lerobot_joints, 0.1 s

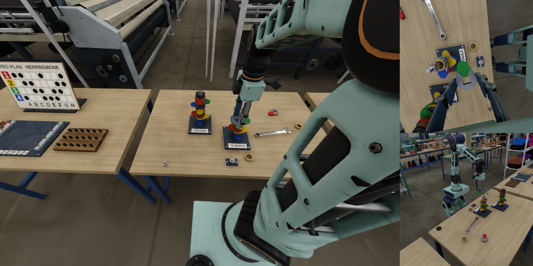R joints -62 3 -64 115 3 64 80, 400 -1 1087, 0 0 -100, -99 -11 0, 55. Torso joints 358. Base. Camera -5 138 1487, 62 3 -78, 5 -100 0
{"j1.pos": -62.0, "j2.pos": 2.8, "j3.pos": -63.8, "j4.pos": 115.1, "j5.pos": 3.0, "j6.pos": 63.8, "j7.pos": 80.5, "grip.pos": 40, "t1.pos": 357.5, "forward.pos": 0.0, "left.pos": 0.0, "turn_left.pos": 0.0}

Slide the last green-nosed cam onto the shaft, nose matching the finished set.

{"j1.pos": -54.1, "j2.pos": 9.2, "j3.pos": -65.6, "j4.pos": 106.7, "j5.pos": 9.2, "j6.pos": 69.9, "j7.pos": 73.2, "grip.pos": 37, "t1.pos": 357.6, "forward.pos": 0.0, "left.pos": -0.2, "turn_left.pos": 0.0}
